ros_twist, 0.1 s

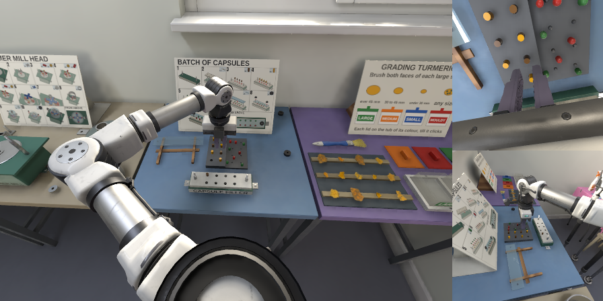R 721 46 73, -1 0 -100, -1 -100 0, 15. Base. Camera 248 3 593, 65 3 -76, 5 -100 0

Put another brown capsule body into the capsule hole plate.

twist: {linear: {x: 0.009, y: -0.001, z: -0.046}, angular: {x: 0.00, y: 0.00, z: 0.00}}
gripper: {position: 0.015}
cmd_vel: {linear: {x: 0.000, y: 0.000}, angular: {z: 0.00}}
